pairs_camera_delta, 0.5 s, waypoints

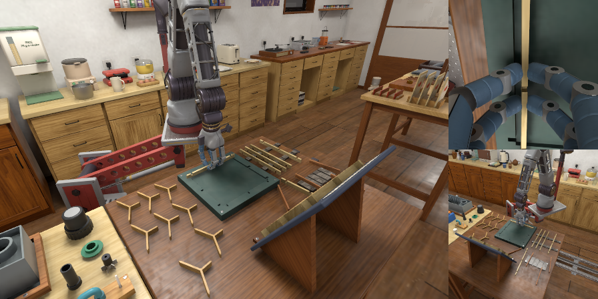R -47 52 898, -2 83 56, 65 43 -62, 0, tips 19 -6 146, 18 10 146, -18 9 146, -18 -8 146. Base. Camera 1335, -2 -86 -50

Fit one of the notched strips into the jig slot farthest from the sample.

position x=+0 y=+0 z=+3 rotation rx=-5.5 ry=+2.6 rz=-3.7 grip=-1 thumb thumb_x=+0 thumb_y=+14 thumb_z=-7 index index_x=+0 index_y=-20 index_z=-10 middle middle_x=+0 middle_y=-18 middle_z=-8 ring ring_x=+0 ring_y=+16 ring_z=-8
